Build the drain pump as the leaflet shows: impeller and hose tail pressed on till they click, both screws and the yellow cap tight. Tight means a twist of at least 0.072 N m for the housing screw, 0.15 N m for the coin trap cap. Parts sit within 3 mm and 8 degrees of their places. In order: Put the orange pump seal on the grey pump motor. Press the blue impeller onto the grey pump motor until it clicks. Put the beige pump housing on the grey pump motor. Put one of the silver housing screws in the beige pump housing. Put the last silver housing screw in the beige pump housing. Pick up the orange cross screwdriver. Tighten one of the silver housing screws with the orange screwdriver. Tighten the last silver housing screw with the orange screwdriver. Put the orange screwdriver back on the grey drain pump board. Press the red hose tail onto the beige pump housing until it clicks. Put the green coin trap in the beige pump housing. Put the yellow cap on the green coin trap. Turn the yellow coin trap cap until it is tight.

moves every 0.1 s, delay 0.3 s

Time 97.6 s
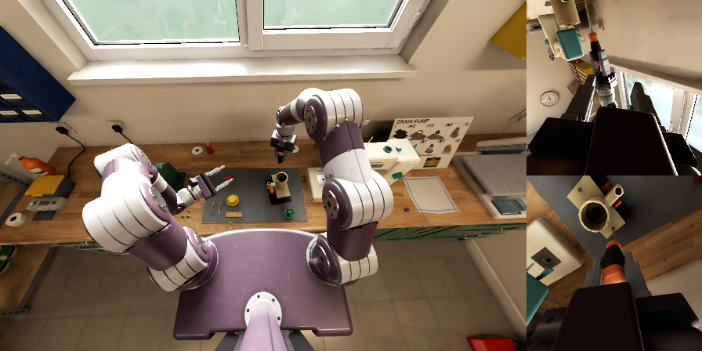C560 R518665370500600499404500527030e531561319 L462659346578507562444466575054e419586305

R503501498500556501500
R502501498500561501500
R502501497500562501500
R502501497500562501500
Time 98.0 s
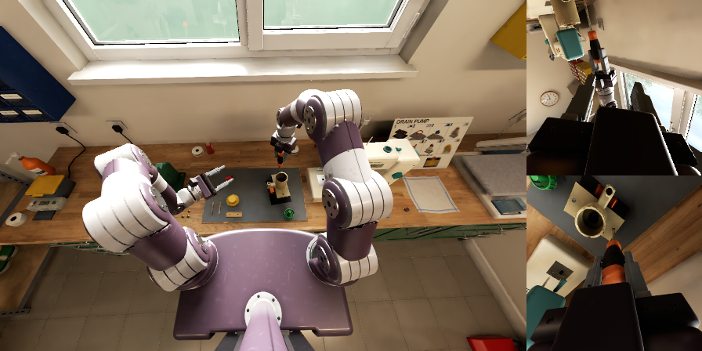C560 R518665370500600500427500568030e531561319 L462659346578507562444466575054e419586305

R502501496499562501500
R501501496499562501500
R501501496499562501500
R500501496499562501500
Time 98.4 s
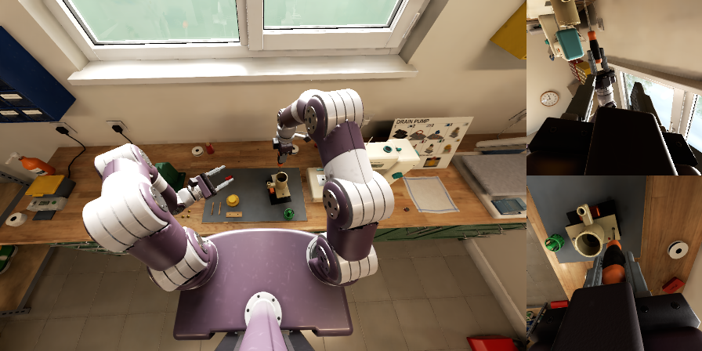C560 R519665369500600500507500600030e532561319 L462659346578507562444466575054e419586305

R500501496499563501500
R500501496499562501500
R500501497499562501500
R499501497499562501500
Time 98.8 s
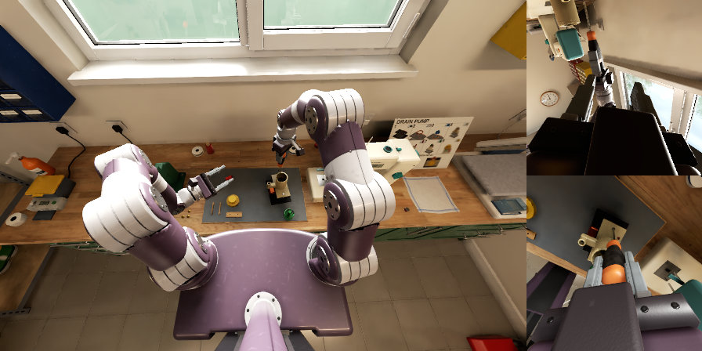C560 R519665368500600501582500557030e531560318 L462659346578507562444466575054e419586305

R499501498499562501500
R499501498499562502500
R500501498499562502500
R500501499499562502500
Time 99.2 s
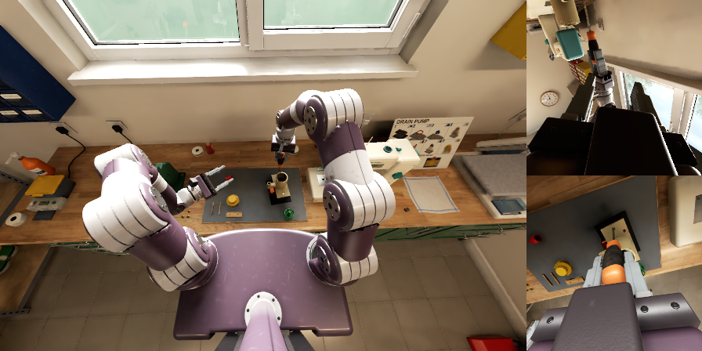C560 R518665368501600501596500472030e530560318 L462659346578507562444466575054e419586305

R500501499499562502500
R500501499499563502500
R500501499499558502500
R500501499499537501500
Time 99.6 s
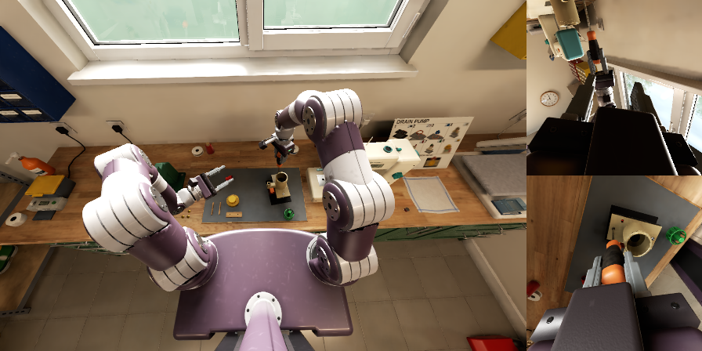C560 R517665368501600501539500408030e530560318 L462659346578507562444466575054e419586305

R500501498499515501500
R501501498
hold
hold
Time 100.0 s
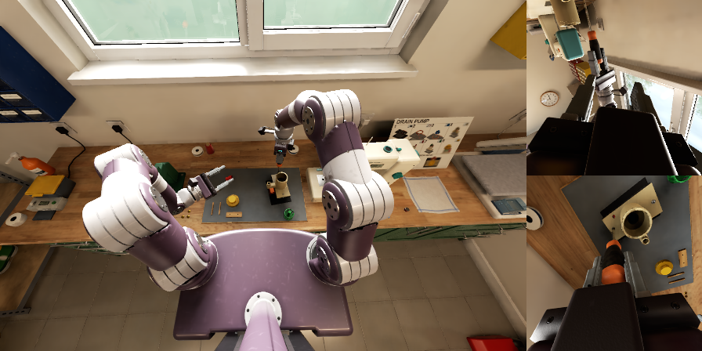C560 R517665369501600501475501403030e530561318 L462659346578507562444466575054e419586305

R500497498499498500500
R500493497499493500500
R501493497499484500500
R501496497500474500500
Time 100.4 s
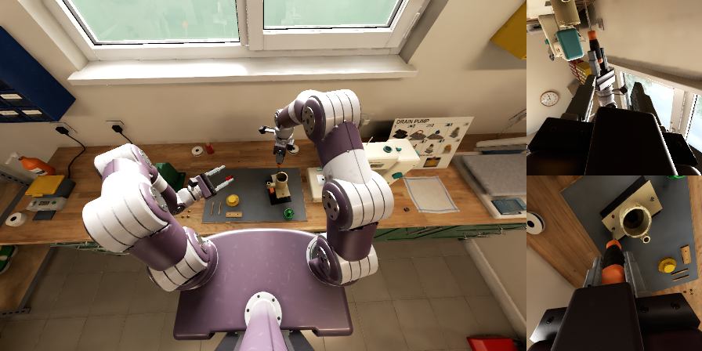C560 R517665369500600501474501403030e530561318 L462659346578507562444466575054e419586305

R501499498500460500500
R502499498500447500500
R502499498501440499500
R503499497501438499500
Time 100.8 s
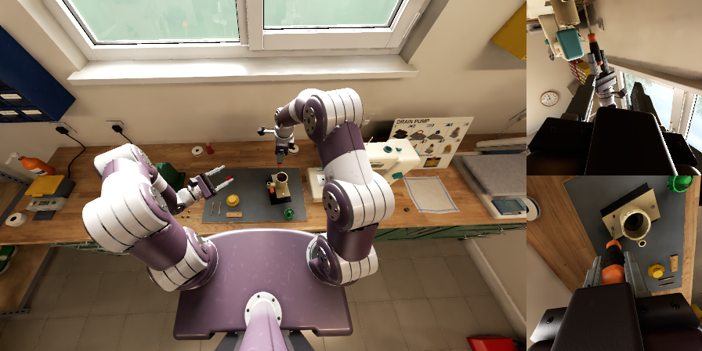C560 R517663368500600500503500400030e530560317 L462659346578507562444466575054e419586305

R503499497500438499500
R503499498500439499500
R503499499501439499500
R503500500501439499500
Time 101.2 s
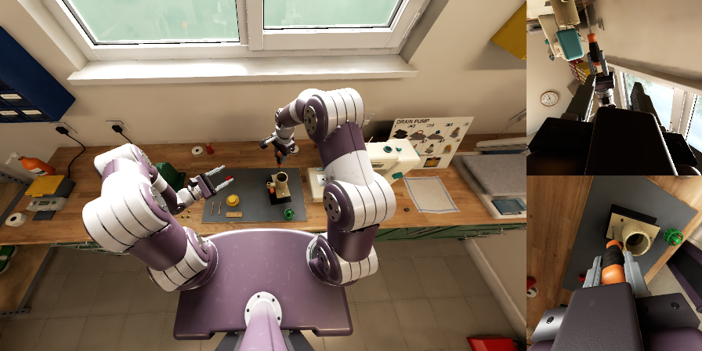C560 R517663367500600500578500437030e531559317 L462659346578507562444466575054e419586305

R503499500500438499500
R503499500500439498500
R502499501501439499500
R502499501501438499500
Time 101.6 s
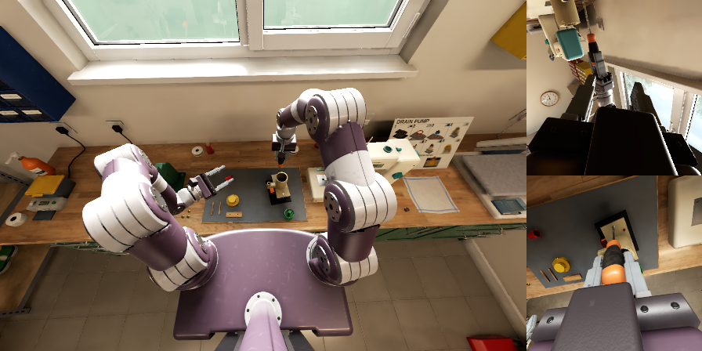C560 R518664368500600500598500521030e531559317 L462659346578507562444466575054e419586305

R502499501501439499500
R501499501501438499500
R500499502501438499500
R500499502501439499500
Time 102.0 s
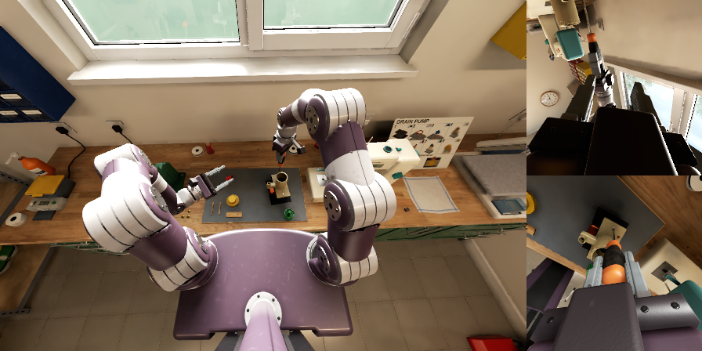C560 R519663368500600500545500589030e532560317 L462659346578507562444466575054e419586305

R499500501500439499500
R499499500501439499500
R499499500501439499500
R499499500501443499500
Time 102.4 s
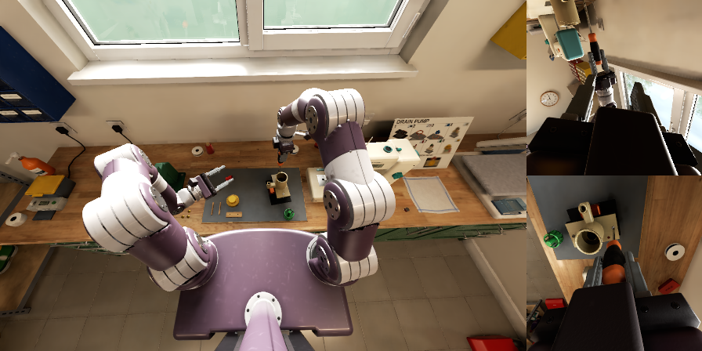C560 R519664370500600500459500591030e531560318 L462659346578507562444466575054e419586305

R499503500500463500500
R500505499500488500500
R501504499500512500500
R502502499501530501500
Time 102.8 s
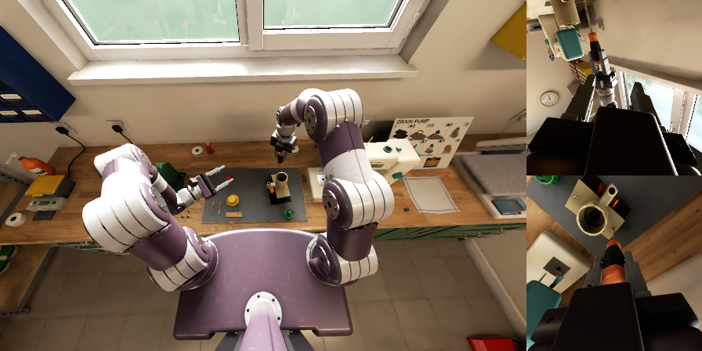C560 R518664370500600500405500531030e531561319 L462659346578507562444466575054e419586305

R503501498500546501500
R503501498500556501500
R503501497500561501500
R502501497500562501500
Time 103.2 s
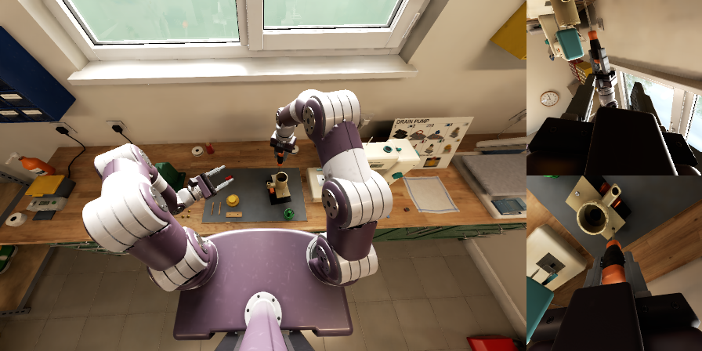C560 R518665370500600500415500552030e531562319 L462659346578507562444466575054e419586305

R502501497500562501500
R502501497499563501500
R501501496499563501500
R501501496499562501500
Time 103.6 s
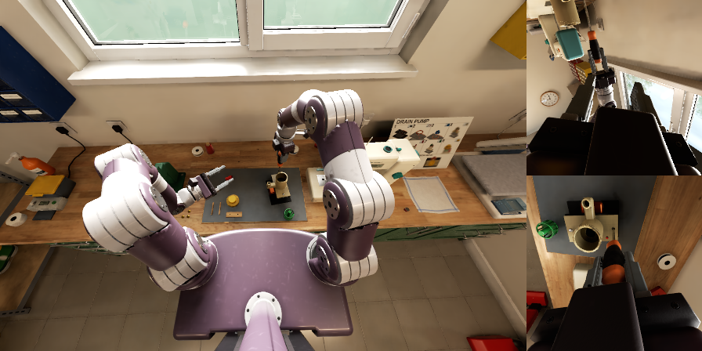C560 R519665369500600500485500599030e531561319 L462659346578507562444466575054e419586305

R500502496499562501500
R500502496499562501500
R499502496499563501500
R499502497499563501500
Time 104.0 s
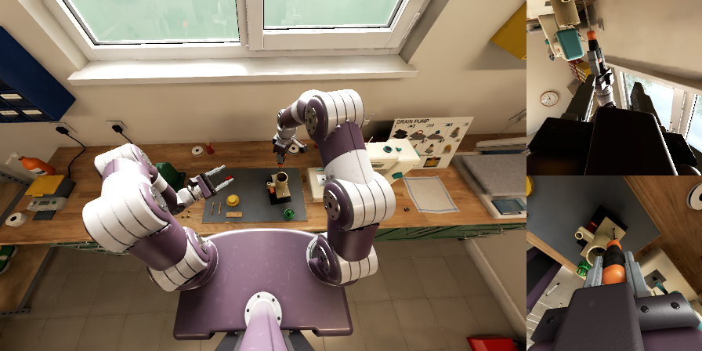C560 R519665368500600501567500575030e531560318 L462659346578507562444466575054e419586305

R499502497499563501500
R500502498499562502500
R500502498499562502500
R500502499499562502500
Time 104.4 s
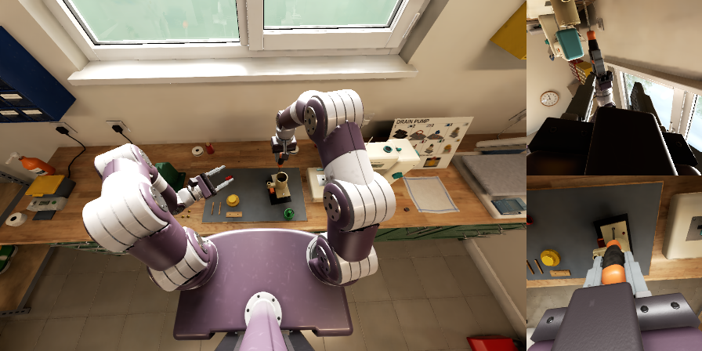C560 R518665368501600501600499494030e531560318 L462659346578507562444466575054e419586305

R499502499499563502500
R500502499499562502500
R500502499499562502500
R500502500499558502500
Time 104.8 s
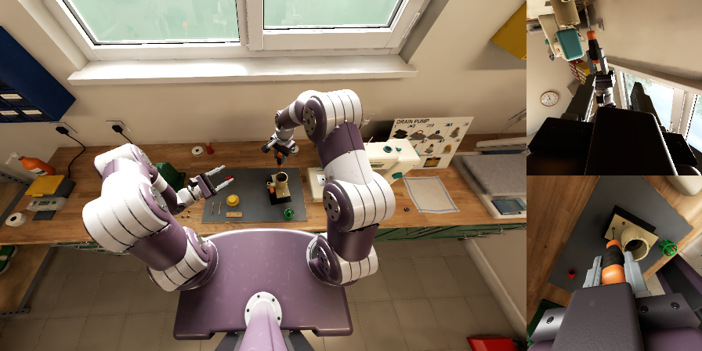C560 R517665368500600501558500419030e530561318 L462659346578507562444466575054e419586305

R500502499499538501500
R501502498499515501500
hold
hold
